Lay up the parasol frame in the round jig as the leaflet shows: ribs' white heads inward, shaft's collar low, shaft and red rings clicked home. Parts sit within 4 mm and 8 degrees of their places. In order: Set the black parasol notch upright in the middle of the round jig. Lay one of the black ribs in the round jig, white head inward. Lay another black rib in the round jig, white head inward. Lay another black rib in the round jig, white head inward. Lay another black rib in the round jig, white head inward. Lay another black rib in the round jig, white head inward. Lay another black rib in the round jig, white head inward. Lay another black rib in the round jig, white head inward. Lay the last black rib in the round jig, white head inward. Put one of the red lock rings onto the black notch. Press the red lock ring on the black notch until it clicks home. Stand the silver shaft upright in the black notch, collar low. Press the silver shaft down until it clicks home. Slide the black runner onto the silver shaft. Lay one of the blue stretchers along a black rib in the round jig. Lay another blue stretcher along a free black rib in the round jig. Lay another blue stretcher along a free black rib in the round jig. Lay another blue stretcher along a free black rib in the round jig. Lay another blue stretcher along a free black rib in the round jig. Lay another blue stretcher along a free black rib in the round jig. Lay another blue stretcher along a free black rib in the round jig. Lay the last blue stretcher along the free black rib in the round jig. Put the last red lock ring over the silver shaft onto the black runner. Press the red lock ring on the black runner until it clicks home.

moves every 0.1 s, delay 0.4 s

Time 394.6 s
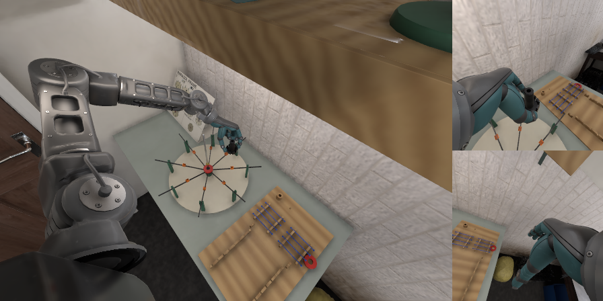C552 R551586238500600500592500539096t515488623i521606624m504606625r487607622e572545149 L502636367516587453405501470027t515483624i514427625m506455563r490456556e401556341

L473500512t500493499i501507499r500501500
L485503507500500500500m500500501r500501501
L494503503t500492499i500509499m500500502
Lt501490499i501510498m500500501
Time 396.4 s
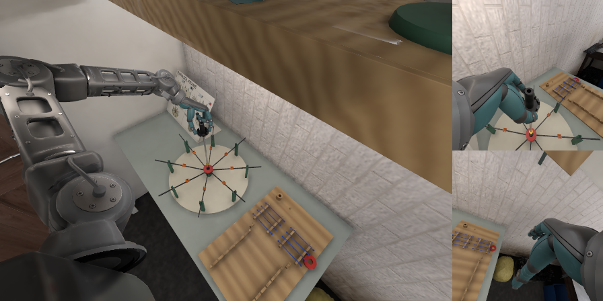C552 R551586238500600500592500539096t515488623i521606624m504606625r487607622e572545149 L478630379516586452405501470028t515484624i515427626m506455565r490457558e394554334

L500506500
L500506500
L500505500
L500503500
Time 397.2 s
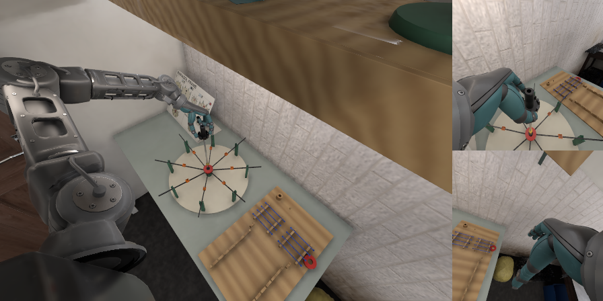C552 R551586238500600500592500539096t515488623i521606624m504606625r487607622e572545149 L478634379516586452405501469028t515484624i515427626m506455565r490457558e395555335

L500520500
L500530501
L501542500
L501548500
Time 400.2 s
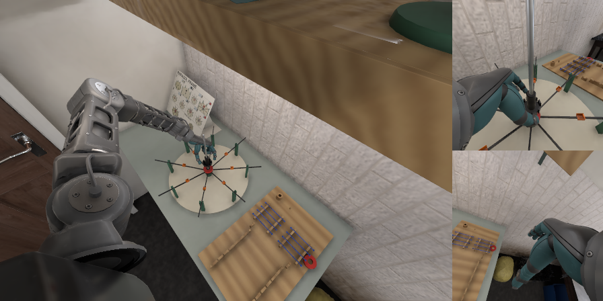C552 R551586238500600500592500539096t515488623i521606624m504606625r487607622e572545149 L478680381517586452405501468040t515491624i515416626m506456569r490458561e412574349

L499494502m500500501
hold
hold
hold
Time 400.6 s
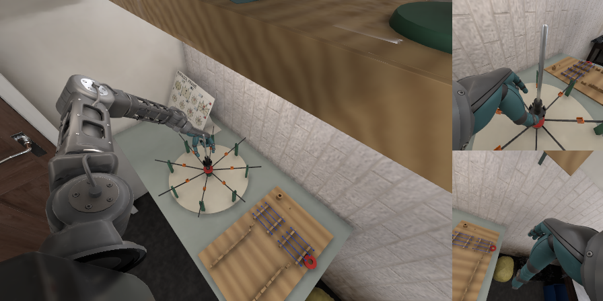C552 R551586238500600500592500539096t515488623i521606624m504606625r487607622e572545149 L476671385517586452405501468039t515490624i515417626m506456574r490460565e409571347

Li500499500m500500501
Lt500505501i502493501m499499512
Lt500513501i505485501m498488533
Lt500519499i506482499m499461546
Lt500517498i507485498m501441537
Lm502453519
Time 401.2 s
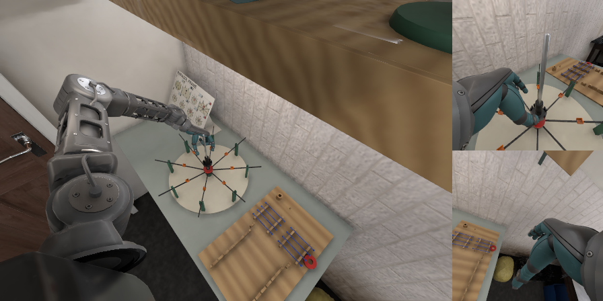C552 R551586238500600500592500539096t515488623i521606624m504606625r487607622e572545149 L476670385517586452405501468039t515490624i515416626m506457575r490460566e409571347

Lm502471503
hold
Lm500495499
hold
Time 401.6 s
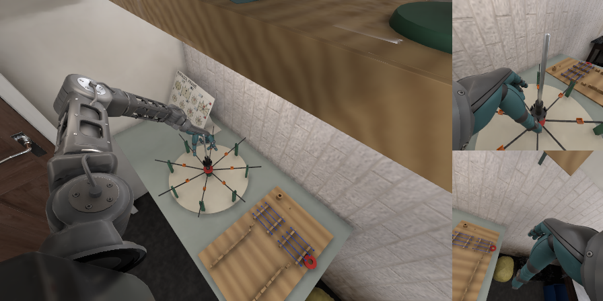C552 R551586238500600500592500539096t515488623i521606624m504606625r487607622e572545149 L476670385517586452405501468091t515510624i522397625m505411625r490460566e409571347

L502499501t500488502i500510502m500507500
L509497503500502500500t500483502i500516502m500512500
L518494506501506501500t500485501i500515501m500511500
L531491508502512501500t500490500i500510500m500511500
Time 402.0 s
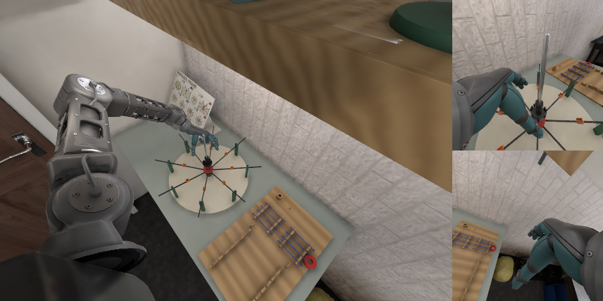C552 R551586238500600500592500539096t515488623i521606624m504606625r487607622e572545149 L476670385517586452405501468096t515512623i524394624m507394626r490460566e409571347

L540490507504519501500t500491500i500510500m500512500
L544493500505525500500t500487500i500511500m500512500
L542497493506528500500t500488500i500511500m500512500
L537501486506530500500t500491500i500511500m500512500
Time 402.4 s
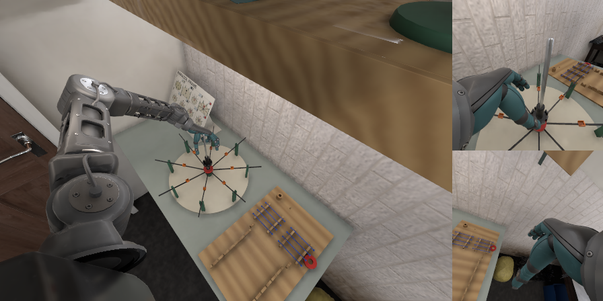C552 R551586238500600500592500539096t515488623i521606624m504606625r487607622e572545149 L481669387514587452404501473073t515496625i524410626m506405625r490460566e413573349

L534503482506531499500t500491500i500513500m500512500
L531506478506531498500t500490500i500508500m500513500e534509506
L528509474506530498500i500507500m500506500
L526510472505530497500m500505500
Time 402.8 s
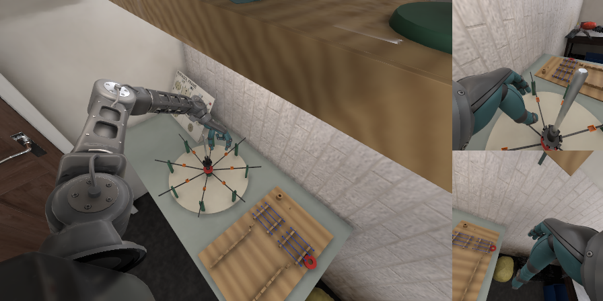C552 R551586238500600499592500539096t515488623i521606624m504606625r487607622e572545149 L497667386498590457400501508047t515483625i524423626m506420626r490460566e427579354

L524512469505531497500t500497499i500504499m500502499
L523512468504531496500i500501500m500502500
L522513467504530496500m500501500
L520514466504530496500i500499500
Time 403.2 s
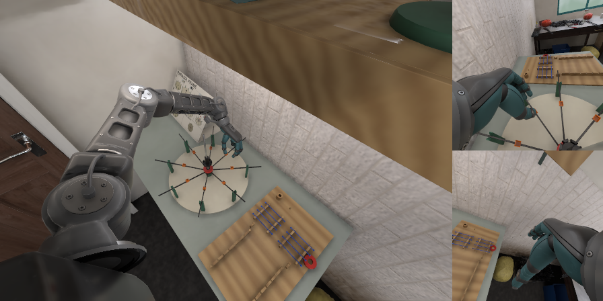C552 R551586238500600499592500539096t515488623i521606624m504606625r487607622e572545149 L508669377484594469413501549025t515473625i524434626m506433626r490460566e440583356

L519515464503530495500
L518516464502531495500
L517517464502531495500
L517517463502530494500e527506495
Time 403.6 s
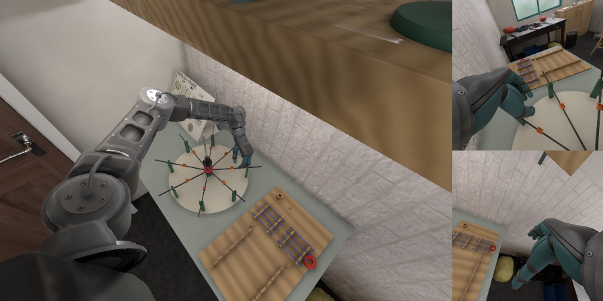C552 R551586238500600499592500539096t515488623i521606624m504606625r487607622e572545149 L517675365479596483441501581021t515471624i524435626m506435626r490460566e451586355

L516518463501530494500
L515518463500530494500
R500500500 L514519462499531494500
L513519462499530494500
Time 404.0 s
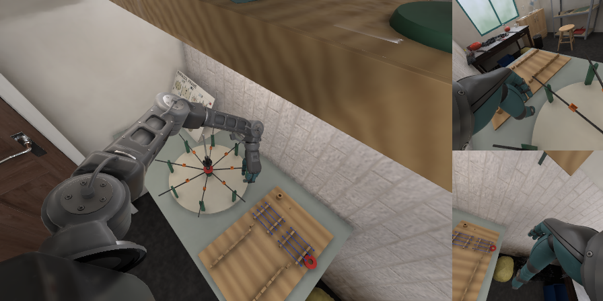C552 R551586238500600499592500539096t515488623i521606624m504606625r487607622e572545149 L524681350481598495481501598021t515471624i524435625m506435625r490460566e461589353

L513519463499530494500
L513519464498530495500
L513520465497530495500
L513520468497527496500
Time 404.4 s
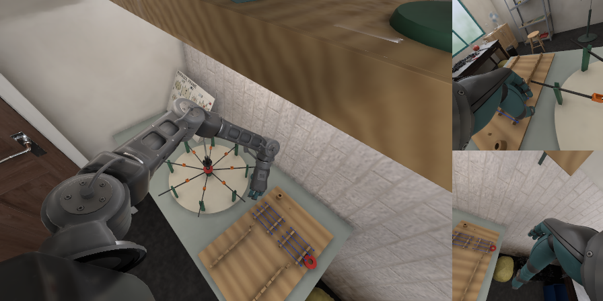C552 R551586238500600499592500539096t515488623i521606624m504606625r487607622e572545149 L530689335490599501523501597021t515471624i524435625m506435625r490460566e472593350

L511519472498522496500
L509514479498515498500
L506510486499508499500
L503505494
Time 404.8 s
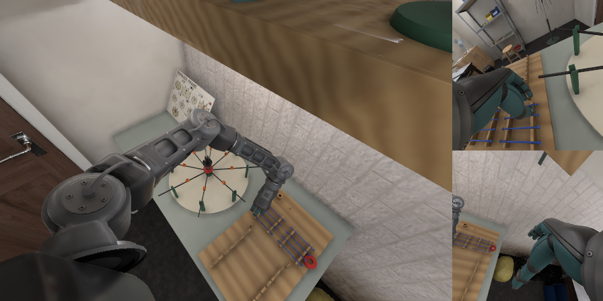C552 R551586238500600499592500539096t515488623i521606624m504606625r487607622e572545149 L535697321498600501561501580021t515471624i524435625m506435625r490460566e484599343

hold
L500500501500500500500
hold
hold
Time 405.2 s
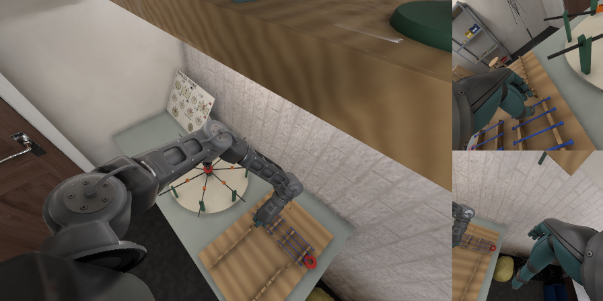C552 R551586238500600499592500539096t515488623i521606624m504606625r487607622e572545149 L539702313501600499574500567021t515471624i524435625m506435625r490460566e489602338

hold
hold
L500506499t500497501i500505500m500505500
L500512499
L499514498t500496500i500505500m500506500
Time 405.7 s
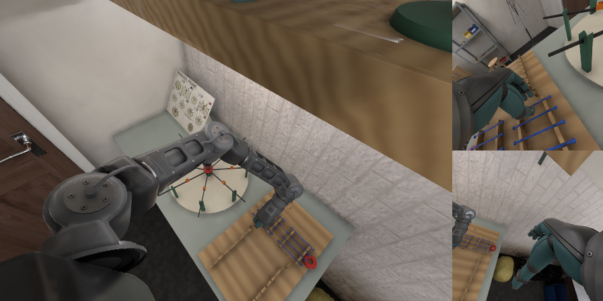C552 R551586238500600500592500539096t515488623i521606624m504606625r487607622e572545149 L539702313501600499574500567021t515471624i524435625m506435625r490460566e489602338

L499511499t500494500i500505500m500506500
L500506500t500494500i500505500m500506500
Lt500495500i500506500m500506500
Lt500495500i500506500m500506500
L500500501t500497500m500502500
